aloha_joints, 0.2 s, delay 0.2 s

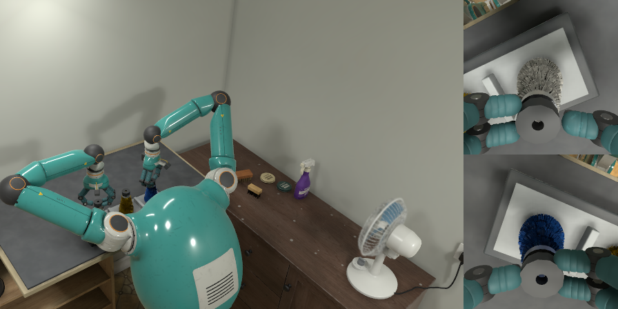R joints 154 63 -106 130 -53 69 149, 317 -88 146, 0 0 -100, -42 91 0, 23, tips 0 -22 129, 12 18 130, -12 19 131. L joints 132 78 -82 135 -60 84 145, 320 154 145, 0 -1 -100, 47 88 -1, 29, tips 0 24 129, 12 -22 131, -12 -22 130. Torso joints 432. Base. Camera -915 769 1323, 57 -61 -56, -67 -73 11
[2.300, 1.354, -1.432, 2.349, -1.052, 1.474, 2.538, 0.23, 0.000, 0.024, 0.129, 0.012, -0.022, 0.131, -0.012, -0.022, 0.130, 2.694, 1.095, -1.848, 2.265, -0.929, 1.197, 2.595, 0.18, 0.000, -0.022, 0.129, 0.012, 0.018, 0.130, -0.012, 0.019, 0.131, 0.432, 0.000, 0.000, 0.000]

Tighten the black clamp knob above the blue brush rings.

[2.328, 1.355, -1.460, 2.348, -1.047, 1.464, 2.809, 0.19, 0.000, 0.022, 0.128, 0.012, -0.017, 0.129, -0.012, -0.017, 0.129, 2.750, 1.085, -1.912, 2.263, -0.903, 1.166, 2.839, 0.26, 0.000, -0.027, 0.129, 0.012, 0.024, 0.130, -0.012, 0.025, 0.130, 0.431, 0.000, 0.000, 0.000]
